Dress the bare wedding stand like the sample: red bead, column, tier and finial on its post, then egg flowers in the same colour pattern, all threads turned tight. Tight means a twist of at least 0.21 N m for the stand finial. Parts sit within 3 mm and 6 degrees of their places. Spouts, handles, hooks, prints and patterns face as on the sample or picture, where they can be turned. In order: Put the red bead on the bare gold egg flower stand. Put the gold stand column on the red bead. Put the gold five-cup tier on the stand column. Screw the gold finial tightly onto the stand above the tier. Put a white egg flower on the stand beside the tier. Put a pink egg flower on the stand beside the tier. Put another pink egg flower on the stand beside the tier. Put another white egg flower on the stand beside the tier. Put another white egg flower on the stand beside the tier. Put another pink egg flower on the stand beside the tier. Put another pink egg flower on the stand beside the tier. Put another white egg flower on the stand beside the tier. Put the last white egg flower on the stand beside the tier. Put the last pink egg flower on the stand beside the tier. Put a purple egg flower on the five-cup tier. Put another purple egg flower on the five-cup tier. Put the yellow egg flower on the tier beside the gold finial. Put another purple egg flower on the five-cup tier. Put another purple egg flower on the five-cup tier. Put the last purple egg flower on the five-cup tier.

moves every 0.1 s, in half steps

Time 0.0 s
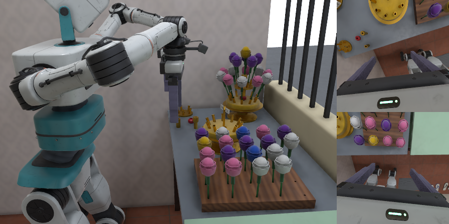C521 R503593482500600500489500401128e468536417 L498603590500600500490500401128e442525639

hold
B500500505
B501500517
B502500532
L499500503 B502500547
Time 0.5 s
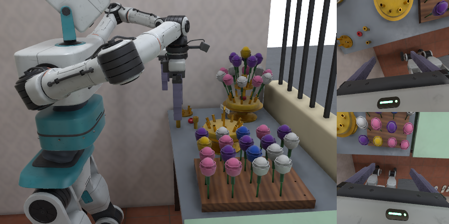C521 R506593487500600500494500400128e473536420 L495602595500600500495500400128e436525641

R502500504 B502500558
B503500565
L498500501 B503500567
R500500500 B503500565
B503500560
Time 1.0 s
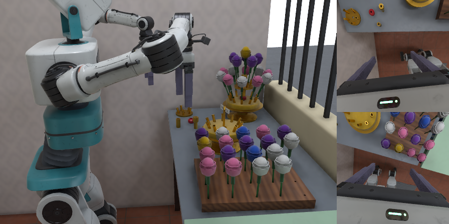C521 R511593517500600500521500402128e495536442 L472602618500600500521500402128e406525647

L500500500 B503500550
B502500537
L502500499 B501500521
R501500497 B502501508
R500500496 L503500497 B511501505
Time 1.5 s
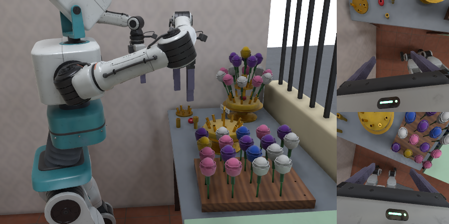C521 R512592528500600500530500405128e505536454 L463602625500600500531500405128e391525647

B525500510
B539500517
B549501522
R502502504 L500502504 B556501525
L499500503 B558501527
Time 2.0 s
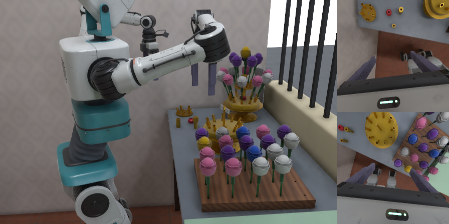C521 R534593545500600500538500407128e530536468 L478603637500600500538500408128e404525653

B557502526
B551502523
B542501519
B530500514
R498498496 B516500508
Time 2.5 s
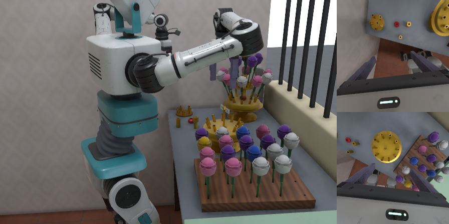C521 R554593563500600500544500410128e558536488 L491603651500600500545500411128e417525661

hold
hold
hold
hold
hold
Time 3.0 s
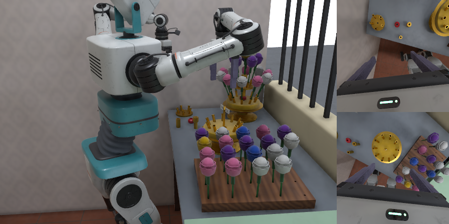C521 R554593562500600500544500410128e559537488 L491603651500600500545500411128e417525662

hold
hold
hold
L498500505500498500500
L497502512499492498500
L495502522498486496500
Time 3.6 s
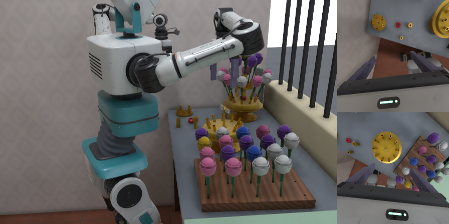C521 R554593562500600500544500410128e559537488 L490603653501600499549499413128e416526662

L492504530497482495500e474516501
L490506535497478495500e470518501
L488510541497476493500e469526503
L485516544495472494500e465536505
L483524545494468492500e465546505
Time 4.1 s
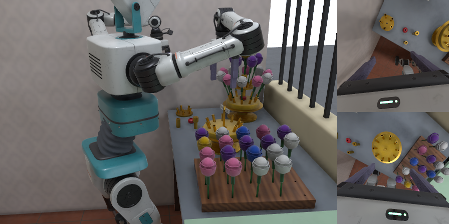C521 R554593562500600500544500410128e559536488 L487606664508600496568492427128e408533663

L484532542492468493500e465550505
L486538537489468494500e472554506
L490546531487468495500e479562507
L496556524487470495500e484572508
L504562514486472498500e495572509
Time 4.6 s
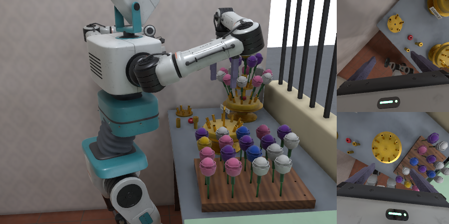C521 R554593562500600500544500410128e559536488 L485619672516598487585480452128e400551665

L514568502484476499500e510572513
L525572493485480500500e519576513
L536570483486484502500e532574512
L545568473488488503500e547568511
L553564467492492506500e553558511
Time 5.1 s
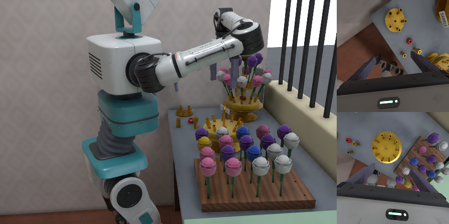C521 R554593562500600500544500410128e559537488 L492636669517596477592476469128e407571668

L558558462494496507500e564546510
L561548461497500508500e572536509
L561542461502502508500e573528506
L558534464506504508500e572516504
L556526470510506507500e572506502
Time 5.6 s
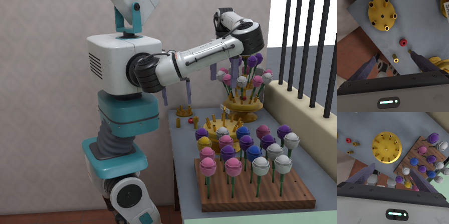C521 R554593562500600500544500410128e559536488 L510650657508597477593484468128e428581670

L553518476511506506500e571498501
L549512482514506507500e570490499
L543508489516506506500e565486497
L538502496517506503500e553484495
L533500500517506503500e544482495
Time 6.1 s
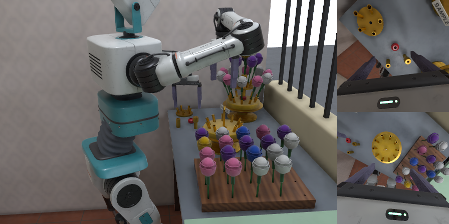C521 R554593562500600500544500410128e559536488 L523653654502600491592495461128e446578669

L528498503514504502500e540482495
L523496503512502501500e529486496
L517496503509502500500e522488496
L510496502507502501500e516492497
Le508496498
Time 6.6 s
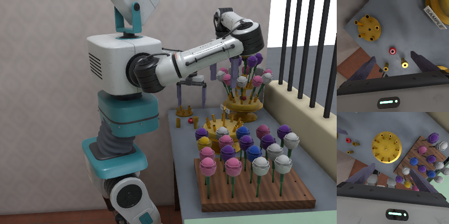C521 R554593562500600500544500410128e559537488 L528652655500600500591500459128e454574668

L500500500
hold
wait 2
R511504491500504496500 L500508500500496500460
R523510478503508492500 L500518500500492500460
R540518462504514485500 L500530500500484500460
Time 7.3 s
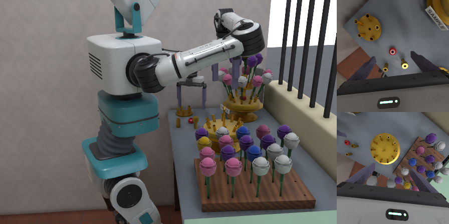C521 R556594560503600501542499409128e559537485 L527654655500600500592500462128e455575668

R555524446504520480500 L500538500500480500500
R563526440505524478500 L500544500500478500460
R566526437506524475500 L499546498500480500465
R567526436506524475500 L500538500500488500500
R565526435504524476500e487514438 L500528500
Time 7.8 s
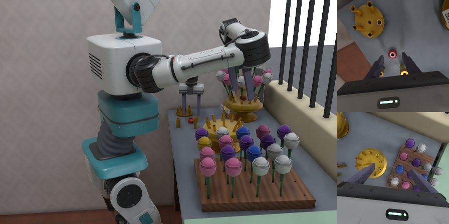C521 R574601544525597503521498402128e558541467 L527665655499600500598501478066e456580666

R562526438505524478500e485514443
R557522443505522478500 L502504499
R543516456503516483500
R527510472502510490500
R514506487
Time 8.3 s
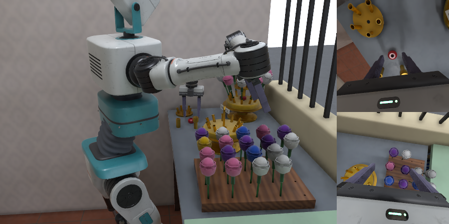C521 R587606531542591502503500400128e554545455 L527667655500600500598500478066e456581666

R505502496499502498500
hold
hold
L497508499
L497518499
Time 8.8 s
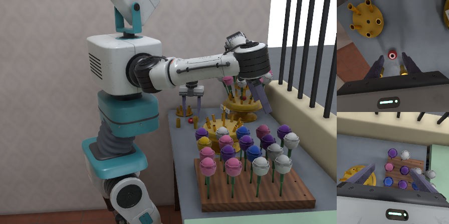C521 R587606530542591501502500400128e554546454 L527668655500600500598500478066e456581666

L497528499
L499532498
L499528498
L499520498
hold
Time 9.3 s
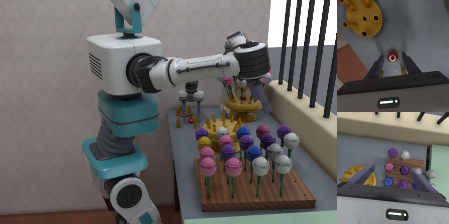C521 R587606530542591501502500400128e554546454 L527675654499600500598500478066e457584665

L500504500
L501500502500500500461
L500500500
hold
hold
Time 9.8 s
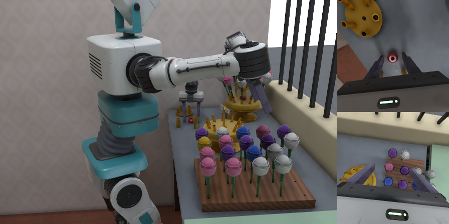C521 R587606530542591501502500400128e554546454 L527675654499600500598500478066e457585665

hold
hold
hold
hold
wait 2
L500484500e500484504
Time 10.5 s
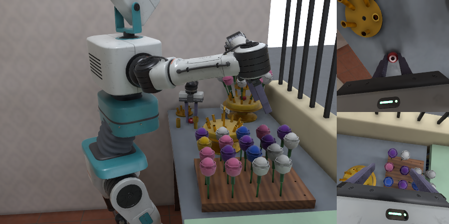C521 R587606530542591501502500400128e554546454 L527675654499600500598501478036e457585665

L500464500
L502440495
L506424484
L516422464500500500500
L526432442
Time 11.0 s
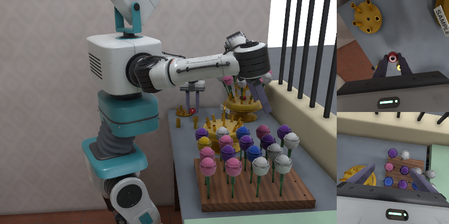C521 R587606530542591501502500400128e554546454 L529657648500600500598500479036e457578666

L533442428
L535450422
L536454420e555484477
L537456417e556480474
L537456417
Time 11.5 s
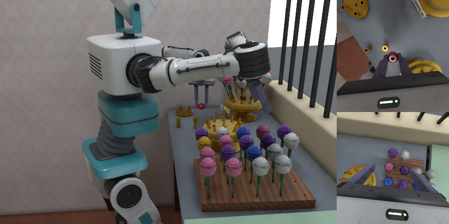C521 R587606530542591501502500400128e554546454 L538645629500600500598500478036e471573661

L536456420
L536456420
L538456419
L537456417
R500500500 L536454420
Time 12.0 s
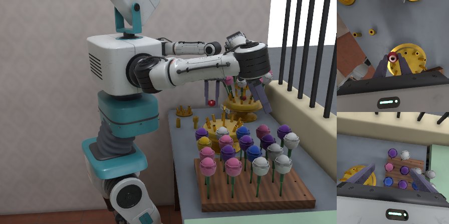C521 R587606530542591501502500400128e554546455 L549632606499600500598501478036e487569648

L536456420e554472440
L536456420e550468437
L533458423
L532464430
L524482452
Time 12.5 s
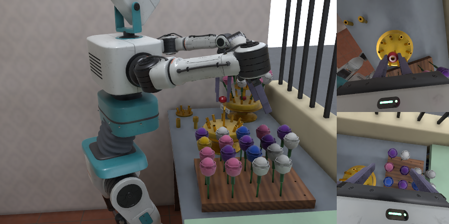C521 R587606530542591501502500400128e554545455 L558620585499600500598501478036e501562631

L512502473
L506506489
hold
hold
hold
L498510501
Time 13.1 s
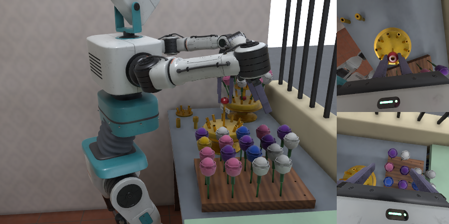C521 R587606530542591501502500400128e554545454 L560621581500600500598500478036e502562627

L497518499
L499520498
L500520500
L500530500
L500540500
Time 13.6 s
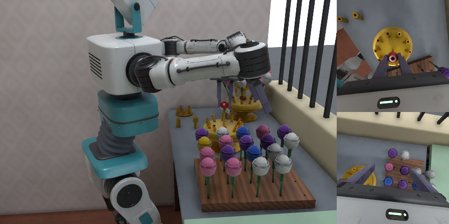C521 R587606530542591501502500400128e554545454 L560627581500600500598500478036e502566628

L500550500
L500556500
L500560500e499522498
L500558500
L500548500
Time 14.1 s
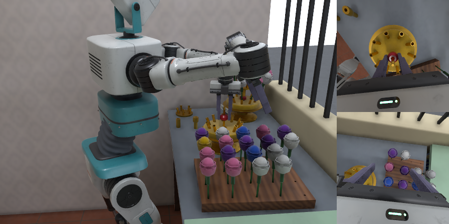C521 R587606530542591501502500400128e554546454 L560642581500600500598500478036e501573627

L500538500
L500526500
L500518500
L500510500
hold
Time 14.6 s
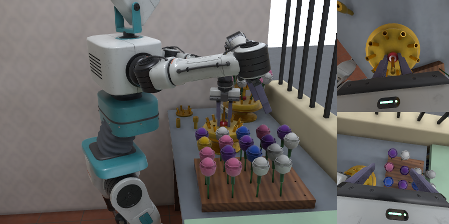C521 R587606530542591501502500400128e554545454 L560649581500600500598500478035e501576627

hold
L500502500498500501523
hold
hold
hold
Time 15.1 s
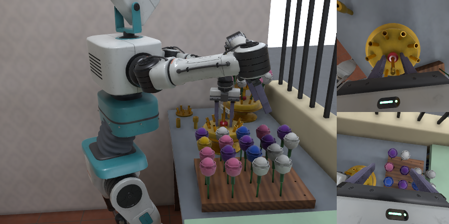C521 R587606530542591501502500400128e554546454 L560649581499600499598500478058e501577627

hold
hold
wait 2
L500484500
L500464500502500499496
L500444500
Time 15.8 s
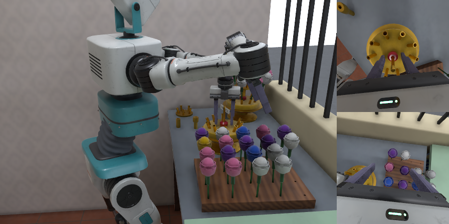C521 R587606530542591501502500400128e554546454 L560647581499600499598500478058e501575627

L501436506500498500500
L498450538500496500500
L495476571500494500500
L495498590498494501500e470492554
L494512597499494503500
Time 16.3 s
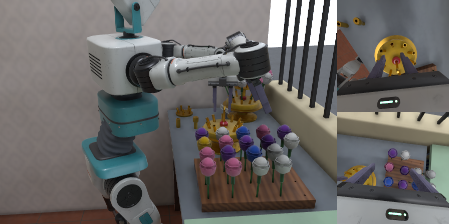C521 R587606530542591501502500400128e554545454 L559635594500600499598500482054e497570636

L489518600500494500500
L481522597502494499500
L473522594502494499500
L465520591500494500500
L451522584500494500500e441504554
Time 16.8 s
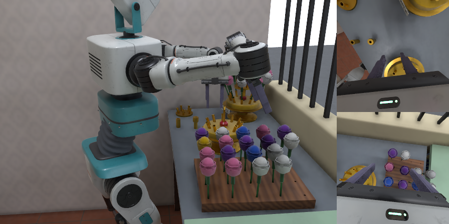C521 R587606530542591501502500400128e554545454 L553641621500600499599500488054e484573651

L439522574500494500500e432502553
L426520560501494502500e426506549
L416520547501494502500e422502547
L408520536501494502500
L404518526500494500500
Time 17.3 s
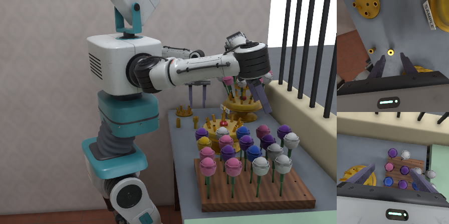C521 R587606530542591501502500400128e554546454 L531647636500600500600500494054e462574665

L403518523500494500500
L406522521501494502500
L426538516499494503500
L450554512499496503500
L474550505
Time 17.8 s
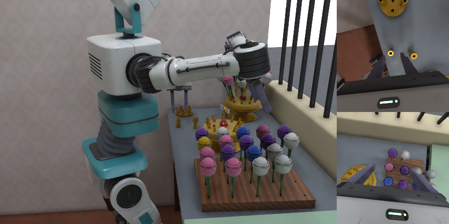C521 R587606530542591501502500400128e554546454 L510654641500600500600500499054e442575670

L492538502500498500500
L500520500
L503506501
hold
hold
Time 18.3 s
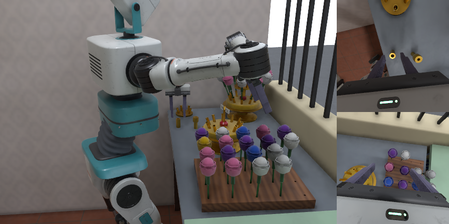C521 R587606530542591501502500400128e554546454 L509661642500600500600500500054e441577670

L499510498
L498522496
L498532496
L499534498
L500530500
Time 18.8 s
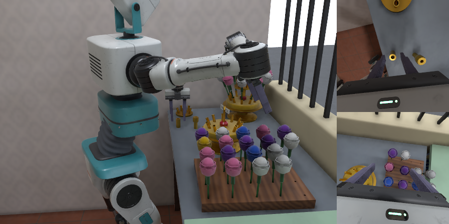C521 R587606530542591501502500400128e554546454 L508667641500600500600500500054e442580670

L500524500e505504497
L500512500e506496499
Le502500499
hold
L500500500500500500460
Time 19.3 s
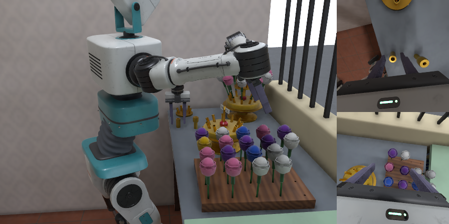C521 R587606530542591501502500400128e554545454 L508670641500600500600500500054e442580669

L500500500500500500460
L500500500500500500460
hold
L500500500500500500469
hold
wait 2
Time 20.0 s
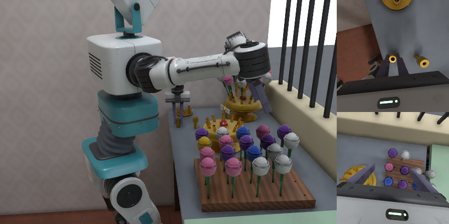C521 R587606530542591501502500400128e554545454 L508670641500600500600500500023e442581669

L503484497
L508466490
L526452470
L543446449
L553442438e568490486
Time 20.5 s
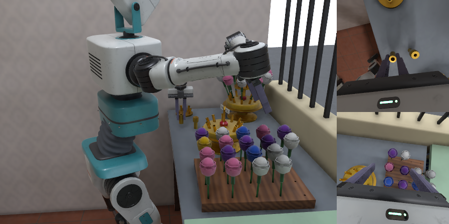C521 R587606530542591501502500400128e554545454 L514661635500600500600500500023e448579668

L556442435e577488480
L558442434e575488476
L557442432e575486472
L556442435e574480468
L556442435
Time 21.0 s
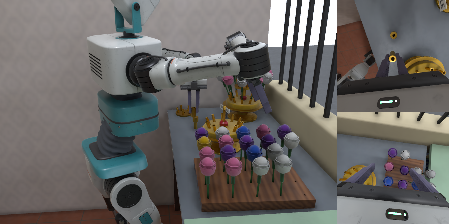C521 R587606530542591501502500400128e554546455 L529645616500600500600500500023e470575661

L557440432
L557440432
L556442435
L556442435
L556442435
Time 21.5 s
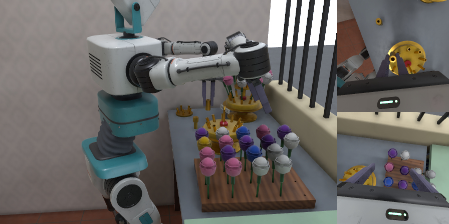C521 R587606530542591501502500400128e554546455 L545629598499600500600501500023e489568647

L556442435
L554444436
Re500500500 L550450442e540462433
L535472457
L520496476
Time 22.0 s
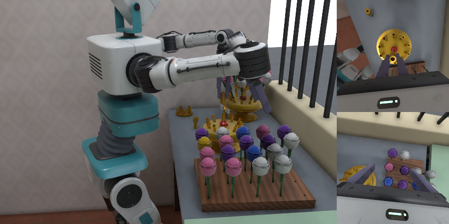C521 R587606530542591501502500400128e554545455 L559616582499600500600501500023e502560629

L509504491
hold
hold
hold
L499508498
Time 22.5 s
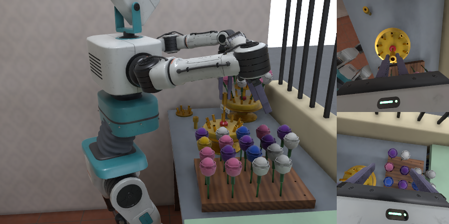C521 R587606530542591501502500400128e554546454 L560616581500600500600500500023e502560627

L499516498
L499520498
L500520500
L500530500
L500542500
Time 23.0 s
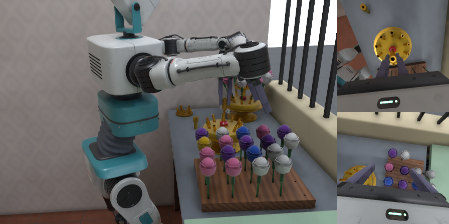C521 R587606530542591501502500400128e554546454 L560624580500600500600500500023e502564627

L500550500
L500552500
L501546502
L500536500
L500526500
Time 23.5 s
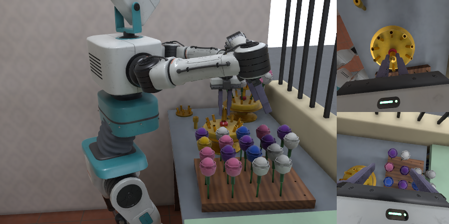C521 R587606530542591501502500400128e554546454 L560635580500600500600500500023e502571628

L500518500
L500508500
hold
hold
hold
L500500500500500500522
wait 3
